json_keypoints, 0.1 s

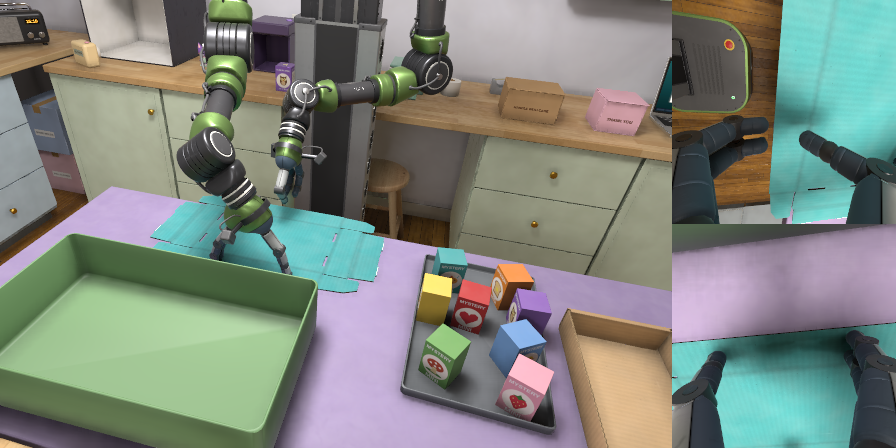R 587 -4 16, 0 0 -100, -1 -100 0, 126, tips 0 -74 145, 12 74 146, -12 74 146. L 357 -6 30, 14 0 -99, 99 0 14, 30, tips 0 24 130, 12 -23 130, -12 -23 130. Base. Camera 1205 279 577, -81 -15 -57, -23 97 6
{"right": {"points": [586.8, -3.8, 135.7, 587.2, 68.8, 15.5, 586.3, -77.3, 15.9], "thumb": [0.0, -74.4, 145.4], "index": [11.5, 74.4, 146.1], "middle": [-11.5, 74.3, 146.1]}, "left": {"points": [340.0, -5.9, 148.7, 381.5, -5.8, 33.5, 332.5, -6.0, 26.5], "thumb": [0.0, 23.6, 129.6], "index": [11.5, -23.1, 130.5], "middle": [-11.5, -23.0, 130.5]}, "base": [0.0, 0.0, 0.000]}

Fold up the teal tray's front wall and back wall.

{"right": {"points": [585.1, -5.8, 123.4, 584.7, 62.8, 3.6, 584.3, -73.9, 3.3], "thumb": [0.0, -73.7, 145.6], "index": [11.5, 69.4, 148.0], "middle": [-11.5, 69.3, 148.1]}, "left": {"points": [342.7, -6.0, 143.1, 383.9, -5.9, 27.7, 334.9, -6.0, 20.8], "thumb": [0.0, 23.8, 129.7], "index": [11.5, -23.5, 131.0], "middle": [-11.5, -22.5, 131.0]}}
